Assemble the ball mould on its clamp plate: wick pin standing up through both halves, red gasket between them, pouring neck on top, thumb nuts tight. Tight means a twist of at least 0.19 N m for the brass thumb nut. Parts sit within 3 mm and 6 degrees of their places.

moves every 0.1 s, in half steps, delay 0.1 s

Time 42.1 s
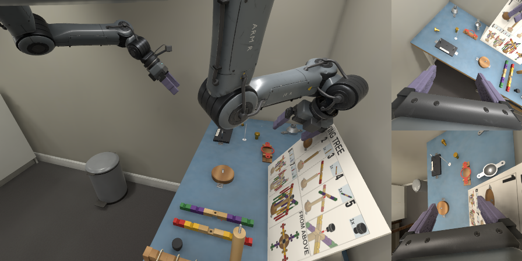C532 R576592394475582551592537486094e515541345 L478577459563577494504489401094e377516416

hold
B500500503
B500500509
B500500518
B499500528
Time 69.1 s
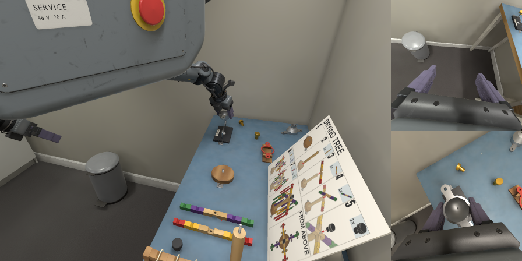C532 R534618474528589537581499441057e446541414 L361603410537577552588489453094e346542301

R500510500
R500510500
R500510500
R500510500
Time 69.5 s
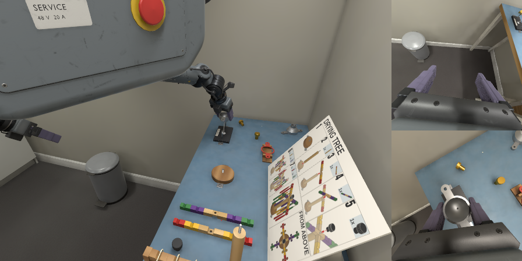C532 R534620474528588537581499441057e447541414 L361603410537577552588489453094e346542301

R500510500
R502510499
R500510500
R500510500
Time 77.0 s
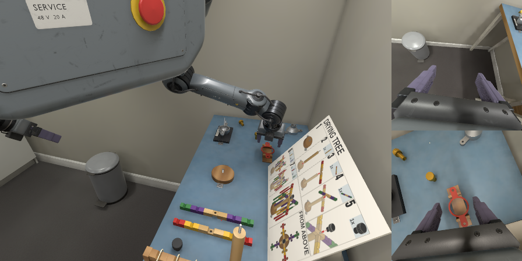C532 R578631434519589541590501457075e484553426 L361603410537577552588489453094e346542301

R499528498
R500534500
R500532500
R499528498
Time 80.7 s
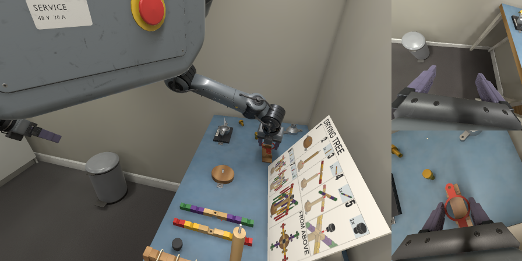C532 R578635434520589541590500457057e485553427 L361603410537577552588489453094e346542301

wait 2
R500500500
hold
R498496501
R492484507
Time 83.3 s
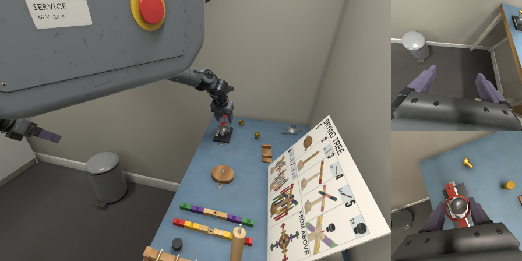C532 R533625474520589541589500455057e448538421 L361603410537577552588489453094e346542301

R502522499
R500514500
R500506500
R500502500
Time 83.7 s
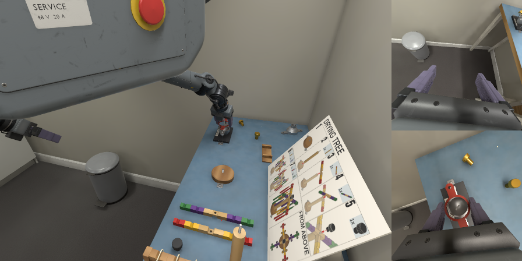C532 R534629474520589541589500455057e450539421 L361603410537577552588489453094e346542301

hold
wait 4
R500502500498502501500
R503506500497502503500
R501508502
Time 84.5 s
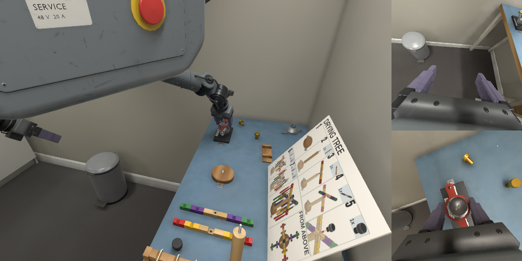C532 R534630474520589540589500454057e450539421 L361603410537577552588489453094e346542301

R500510500
R499512498
R502512499
R500510500
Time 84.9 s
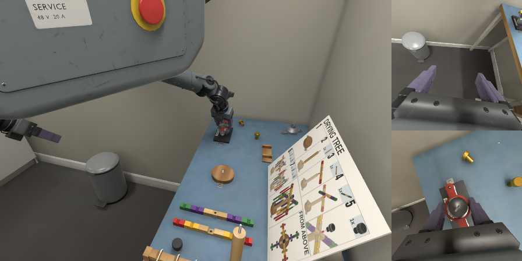C532 R534632474520590539589501454057e451540421 L360603410537577552588489453094e346542301

R500510500
R500512500
R500512500
R500510500
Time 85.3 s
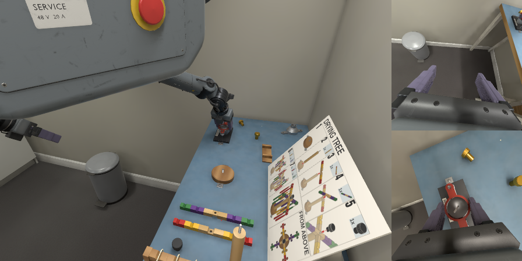C532 R534635474520590539589501454057e452541421 L361603410537577552588489453094e346542301

R500508500
R500504500
hold
hold
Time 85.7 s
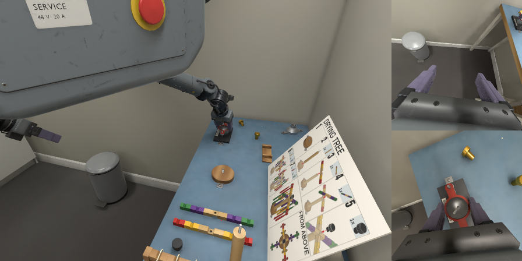C532 R534636474519590540589501454057e452541421 L361603410537577552588489453094e346542301

R500500500
hold
hold
hold
R500500500500500500517
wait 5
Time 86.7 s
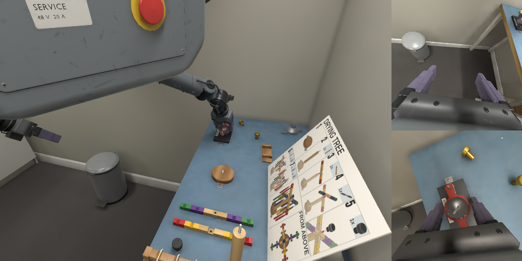C532 R534636474520590539589501454073e452541421 L361603410537577552588489453094e346542301

hold
hold
R500482500
R500460500
R498444501
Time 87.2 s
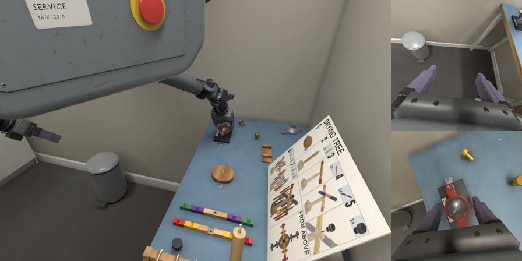C532 R534633474520590540589501454074e452540421 L361603410537577552588489453094e346542301

R503438500
R517442501500504500500
R537452502500508500500
R559470504500510500500
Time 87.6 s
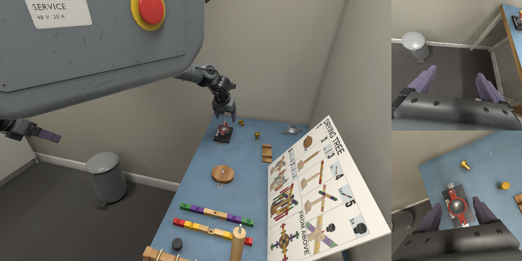C532 R536620474521590539588501452074e449537422 L360603410537577552588489453094e346542301

R576488505500512500500
R585500506502514499500
R587504506502516499500
R590508503502516499500
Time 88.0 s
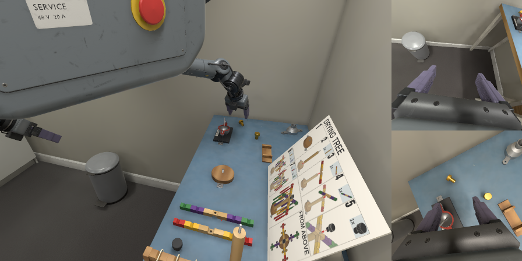C532 R553618475525589538583501444074e459540429 L361603410537577552588489453094e346542301

R596508504502518499500
R599510504500518497500
R600510505500518497500
R600512505502518499500
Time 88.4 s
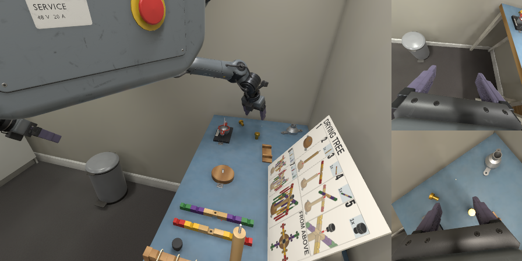C532 R575620475531589534574500433074e476542436 L361603410537577552588489453094e346542301

R600512505502518499500
R600512505502518496500e586504510
R600512505502518496500e589502504
R599514504502518499500
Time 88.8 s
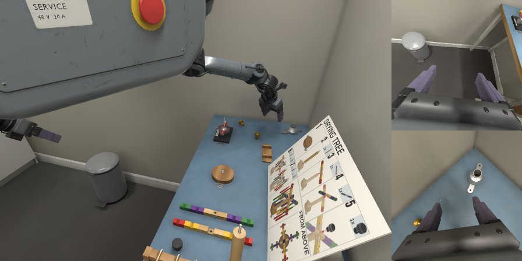C532 R597623476537588531564500423074e495543440 L361603410537577552588489453094e346542301

R596514504502518499500
R590516503500516497500
R579518502500514497500
R556518504502510499500
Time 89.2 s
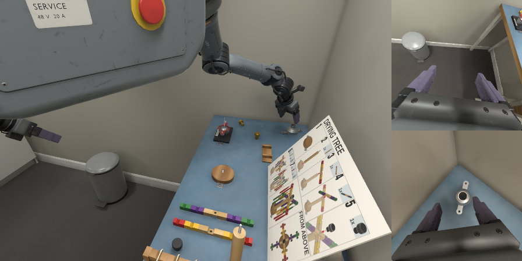C532 R618627477542587526554499416074e517541439 L361603410537577552588489453094e346542301

R531516502502506499500
R514512501
R507506499500502500500e511508488
R504502499e504510489
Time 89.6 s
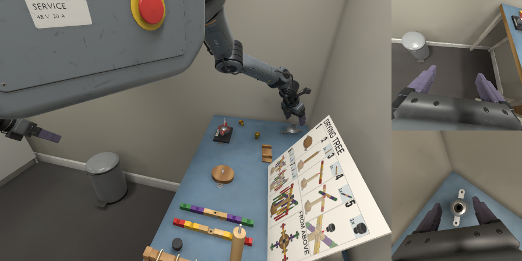C532 R625630477543587525550500413074e528540436 L360603410537577552588489453094e346542301

Re499508493
R498502501
hold
hold
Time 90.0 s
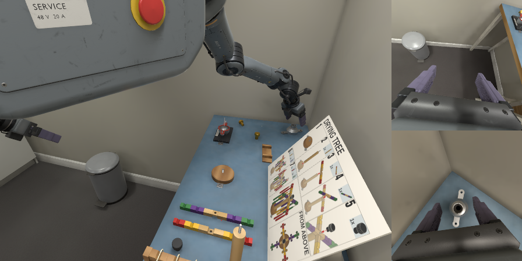C532 R625630477543587524550500413074e529541435 L360603410537577552588489453094e346542301

R498514501
R497530503500498500500e514510482
R497536500e517516474
R499536498e522512473
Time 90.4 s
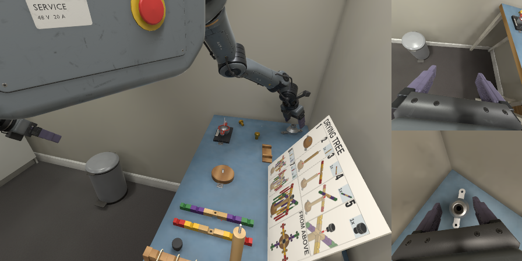C532 R625634477543587525550499414074e531542433 L361603410537577552588489453094e346542301

R498532501e526506478
R500528500e527500479
R500524500e528498481
R500522500
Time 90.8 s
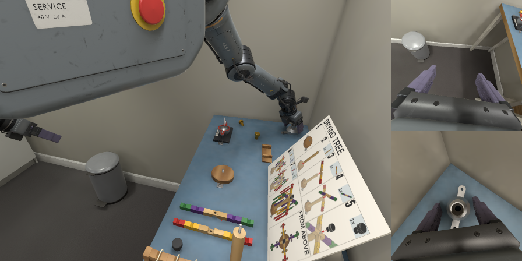C532 R625641477543587524550499414074e536544427 L360603410537577552588489453094e346542301

hold
hold
R498500501
R500502500501500502460
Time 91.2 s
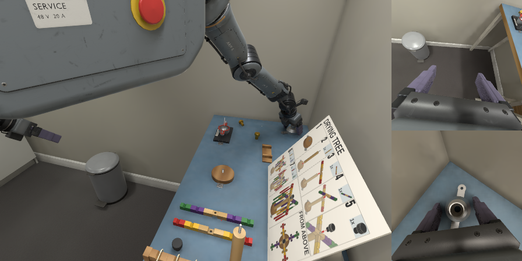C532 R625643477543587525550499414074e540543425 L361603410537577552588489453094e346542301

R500500500501500502460
R502498499500500500460
hold
hold
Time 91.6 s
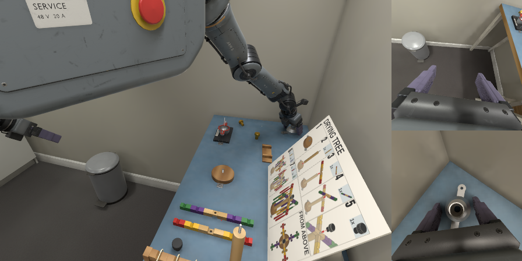C532 R625643477543587525550500414073e540543425 L361603410537577552588489453094e346542301

R500500500500500500460
R498500501500500500490
R498500501500500500490
R501500502500500500490
hold
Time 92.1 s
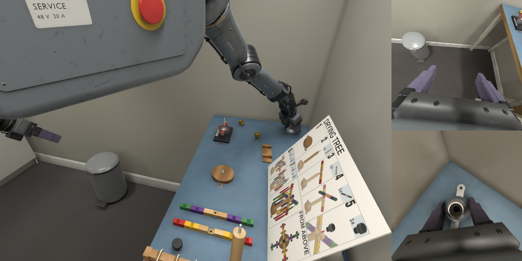C532 R625643477543587525550500414057e540543425 L361603410537577552588489453094e346542301

R500500500
hold
hold
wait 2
R494482500500498500500
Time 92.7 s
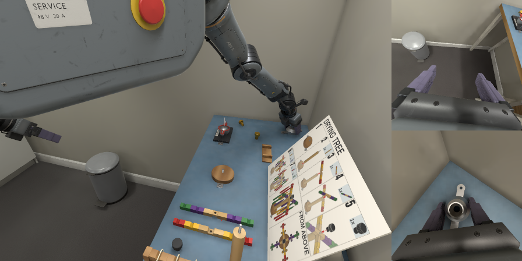C532 R625643477543587525550500414057e540543425 L361603410537577552588489453094e346542301

R483462499500494500500
R457456500500486500500
R439458497500478500500
R425462496500474500500
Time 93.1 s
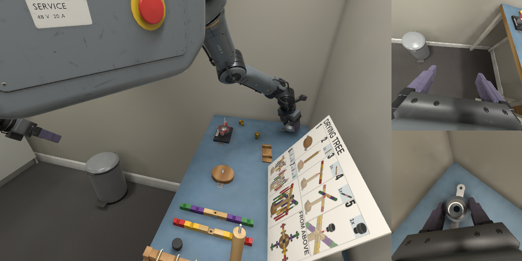C532 R620637477541587527555500417057e526547429 L361603410537577552588489453094e346542301

R418464497500472500500
R412468497500470500500e405526482
R407470497500466500500e410524473
R403472495500464500500
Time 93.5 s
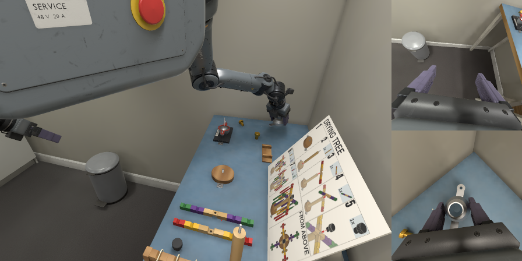C532 R602629477534587536572500430057e503553429 L361603410537577552588489453094e346542301

R400472495500464500500
R397474495500464500500
R397474495500464500500
R397474495500464500500
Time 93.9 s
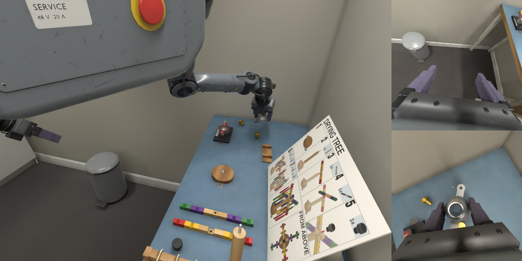C532 R579622476523587544588500453057e484556422 L361603410537577552588489453094e346542301

R397474495500464500500e434504452
R398476493500464500500
R400478492500464500500
R403482495500466500500
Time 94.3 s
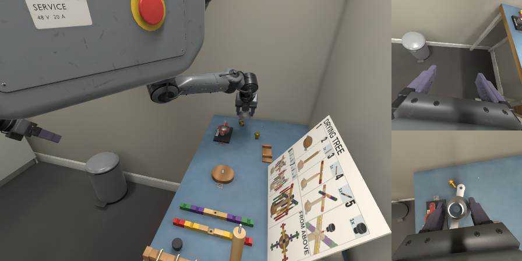C532 R556616475511587549598500479057e469557412 L360603410537577552588489453094e346542301

R410490494498470501500
R428506494498476501500
R449518497500482500500
R473526500501490502500
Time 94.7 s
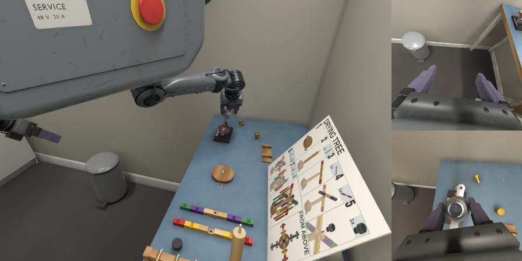C532 R536614474499587549600500502057e459555404 L360603410537577552588489453094e346542301

R492530499
R500532500
R501532502
R502528499
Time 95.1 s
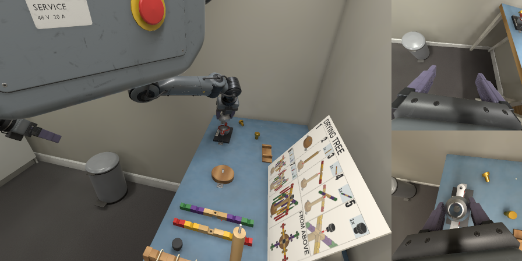C532 R533621474496587550600501506057e456552407 L361603410537577552588489453094e346542301

R500522500
R500514500
R500508500
hold
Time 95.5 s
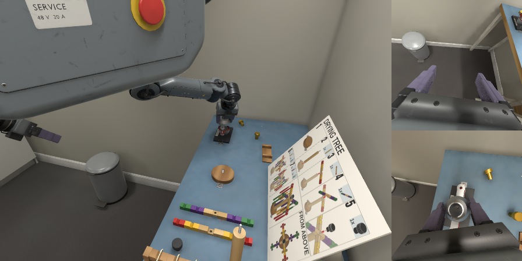C532 R533626474496587550600501506057e457552409 L360603410537577552588489453094e346542301

R502500499
hold
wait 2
R501502502
R501506502499502498500e502506490
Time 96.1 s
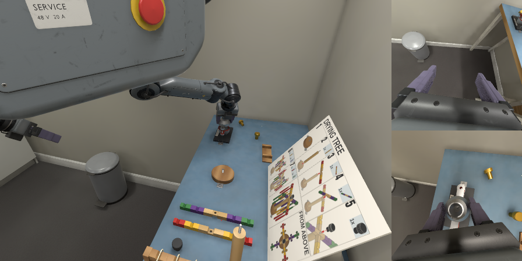C532 R533626474497587550600501506057e457552409 L361603410537577552588489453094e346542301

R502510499
R499512498
R500510503
R501508502
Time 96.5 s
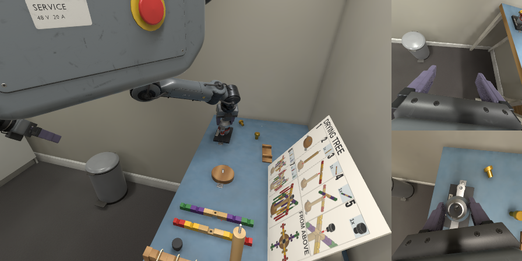C532 R533628474498587549600500505057e458552409 L361603409537577552588489453094e346542301

R502510499
R500510500
R500510500
R500510500
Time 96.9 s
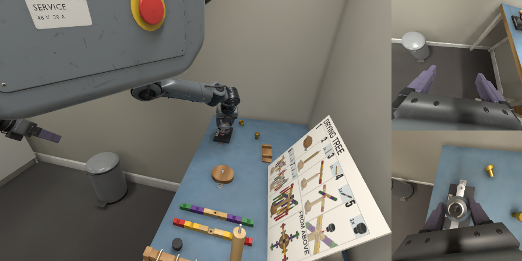C532 R533631474498587549600500505057e458552410 L360603410537577552588489453094e346542301

R500510500
hold
R500500500
hold
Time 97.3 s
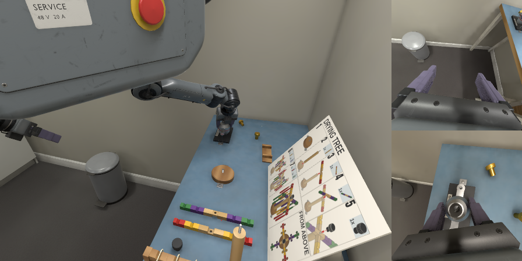C532 R533632475498587549600500505057e458552410 L360603410537577552588489453094e346542301

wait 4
R500500500500500500517
hold
hold
hold
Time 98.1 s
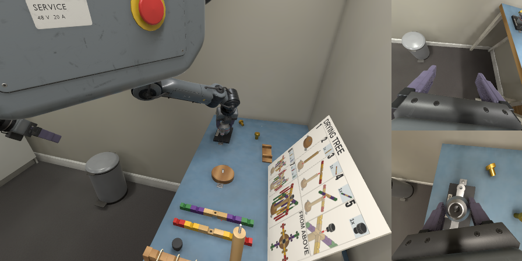C532 R533632475497587549600500505059e458552410 L361603410537577552588489453094e346542301

hold
hold
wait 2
R500480500
R500460500
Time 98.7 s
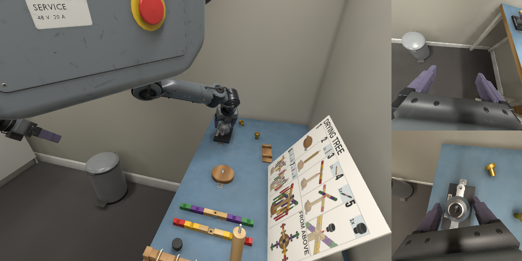C532 R533632474497587549600500505074e458552410 L361603410537577552588489453094e346542301

R500446500
R502440499499500498500
R513442497496500498500
R529454493490500501500
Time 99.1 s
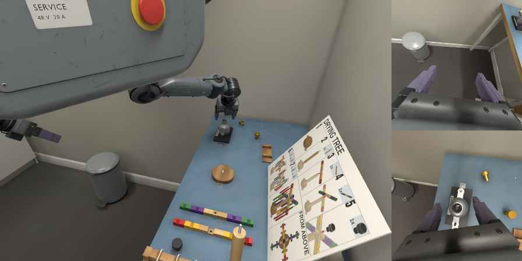C532 R533619474498587548600499505074e457553406 L360603410537577552588489453094e346542301

R550478488483500499500
R566502482477500499470
R577520478472500498500
R584526477469500498500
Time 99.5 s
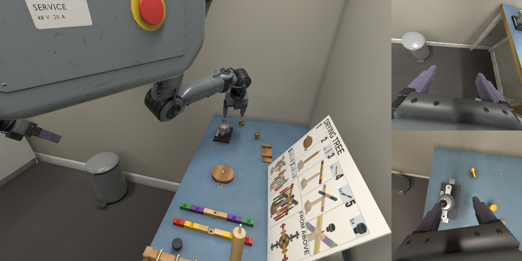C532 R545616471499594535600499505074e474564396 L360603410537577552588489453094e346542301

R587532475469500498500
R585534476470500499500
R578536477472500498500
R569534479476500497500
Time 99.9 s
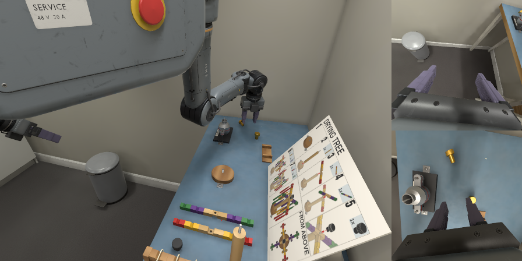C532 R564624465500599512600500505044e501568394 L360603410537577552588489453094e346542301

R548530485483500499500
R526524493492500499500
R511514498497500500500
R504506499
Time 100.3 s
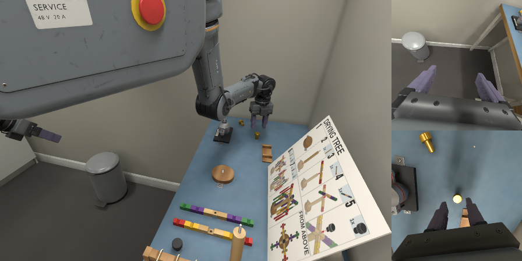C532 R573630462500600501600500505044e513567398 L361603410537577552588489453094e346542301

R502504499499500498500
R500502500
R500500500500500500500
hold
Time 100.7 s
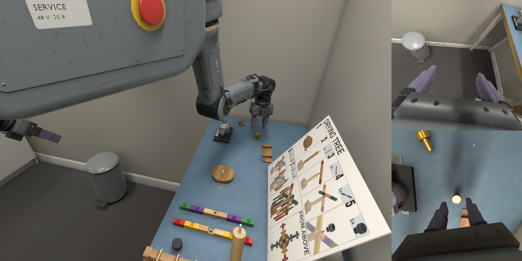C532 R574631462501600500600499505044e514566398 L360603410537577552588489453094e346542301

hold
hold
R498512501
R498526501
R498532501
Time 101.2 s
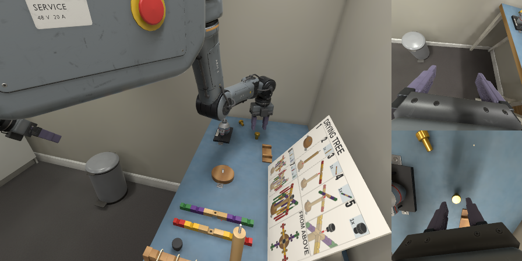C532 R574632462501600500600499505044e513566399 L361603410537577552588489453094e346542301

R501530502
R501526502501500502500
R498520501
R500510500
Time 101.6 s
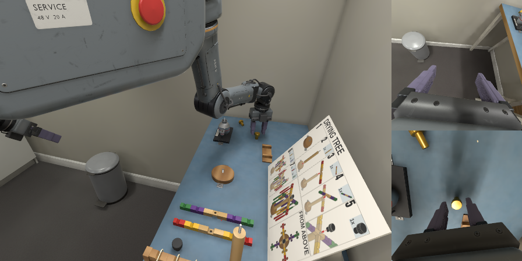C532 R573638462500600500600500505044e512566402 L361603410537577552588489453094e346542301

hold
R500500500
R500500500500500500460
R499500498500500500460
R500500500500500500460
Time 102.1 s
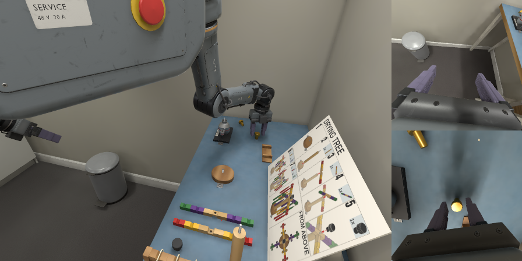C532 R573640462500600500600500505044e512566402 L361603410537577552588489453094e346542301

hold
R500500500500500500465
R500500500
hold
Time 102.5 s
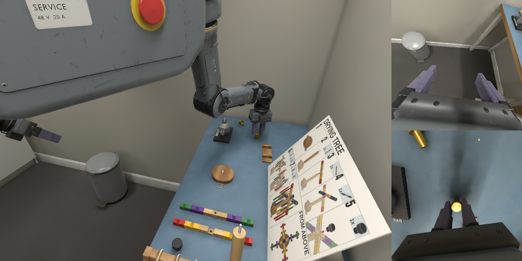C532 R573640462500600500600500505025e511566402 L361603410537577552588489453094e346542301

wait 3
R497478503
R490458506
R470452518
R451450527
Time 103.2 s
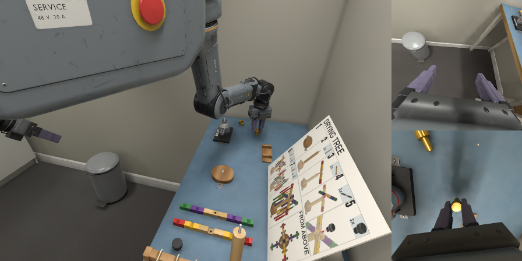C532 R572634463500600501600500505025e512566400 L361603410537577552588489453094e346542301

R438452536
R431458539
R425460545e502502493
R420460546
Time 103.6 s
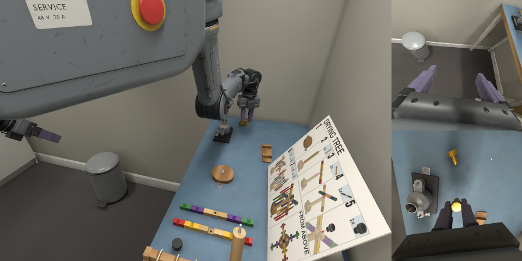C532 R557623472500600500600500505025e512567398 L361603410537577552588489453094e346542301

R418466546
R422474547
R439496537
R460516524
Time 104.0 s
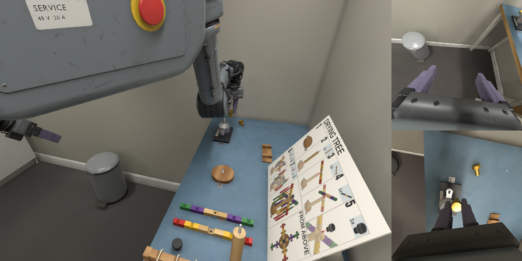C532 R540617482500600500600500505025e512566399 L360603410537577552588489453094e346542301

R479524510
R493522504
R500514500
R502508499
